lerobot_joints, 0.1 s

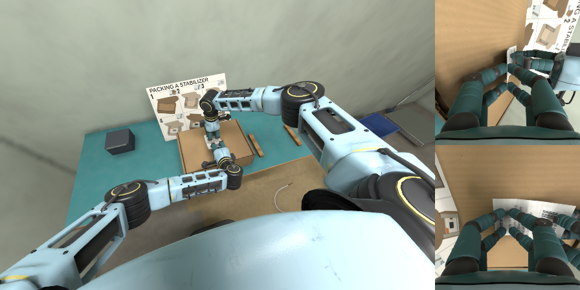R joints 79 22 -105 67 88 -67 -134, 545 -124 126, 1 0 -100, -100 0 -1, 4, tips 19 -11 131, 19 10 131, -19 10 131, -19 -10 131. L joints 45 -8 -100 74 -15 -84 -80, 466 -124 140, 88 -2 -48, 48 -1 88, 0, tips 19 5 131, 19 -6 130, -19 -6 130, -19 5 131. Torso joints 791. Base. Head -18 57. Camera 119 -15 718, 52 -17 -84, -30 -95 0
{"right_j1.pos": 78.9, "right_j2.pos": 22.0, "right_j3.pos": -105.4, "right_j4.pos": 66.5, "right_j5.pos": 87.9, "right_j6.pos": -67.5, "right_j7.pos": -133.6, "right_grip.pos": 4, "right_thumb_x.pos": 18.6, "right_thumb_y.pos": -10.6, "right_thumb_z.pos": 131.1, "right_index_x.pos": 18.6, "right_index_y.pos": 9.8, "right_index_z.pos": 131.2, "right_middle_x.pos": -18.6, "right_middle_y.pos": 9.9, "right_middle_z.pos": 131.1, "right_ring_x.pos": -18.6, "right_ring_y.pos": -9.8, "right_ring_z.pos": 130.9, "left_j1.pos": 45.1, "left_j2.pos": -8.4, "left_j3.pos": -99.6, "left_j4.pos": 74.0, "left_j5.pos": -15.0, "left_j6.pos": -84.3, "left_j7.pos": -79.9, "left_grip.pos": 0, "left_thumb_x.pos": 18.5, "left_thumb_y.pos": 5.1, "left_thumb_z.pos": 131.0, "left_index_x.pos": 18.6, "left_index_y.pos": -6.5, "left_index_z.pos": 130.2, "left_middle_x.pos": -18.6, "left_middle_y.pos": -6.5, "left_middle_z.pos": 130.1, "left_ring_x.pos": -18.6, "left_ring_y.pos": 4.8, "left_ring_z.pos": 130.6, "t1.pos": 790.9, "forward.pos": 0.0, "left.pos": 0.0, "turn_left.pos": 0.0, "pan.pos": -17.7, "tilt.pos": 57.0}

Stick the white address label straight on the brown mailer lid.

{"right_j1.pos": 77.9, "right_j2.pos": 21.5, "right_j3.pos": -105.6, "right_j4.pos": 65.3, "right_j5.pos": 87.6, "right_j6.pos": -66.7, "right_j7.pos": -134.0, "right_grip.pos": 4, "right_thumb_x.pos": 18.6, "right_thumb_y.pos": -10.8, "right_thumb_z.pos": 131.2, "right_index_x.pos": 18.6, "right_index_y.pos": 10.0, "right_index_z.pos": 131.4, "right_middle_x.pos": -18.6, "right_middle_y.pos": 10.5, "right_middle_z.pos": 131.6, "right_ring_x.pos": -18.6, "right_ring_y.pos": -10.0, "right_ring_z.pos": 130.9, "left_j1.pos": 45.1, "left_j2.pos": -8.4, "left_j3.pos": -99.5, "left_j4.pos": 73.7, "left_j5.pos": -14.9, "left_j6.pos": -84.2, "left_j7.pos": -79.9, "left_grip.pos": 0, "left_thumb_x.pos": 18.5, "left_thumb_y.pos": -3.6, "left_thumb_z.pos": 126.5, "left_index_x.pos": 18.6, "left_index_y.pos": 6.2, "left_index_z.pos": 124.3, "left_middle_x.pos": -18.6, "left_middle_y.pos": 8.4, "left_middle_z.pos": 122.1, "left_ring_x.pos": -18.6, "left_ring_y.pos": -12.2, "left_ring_z.pos": 121.6, "t1.pos": 790.5, "forward.pos": -0.2, "left.pos": 0.0, "turn_left.pos": 0.0, "pan.pos": -17.6, "tilt.pos": 57.0}
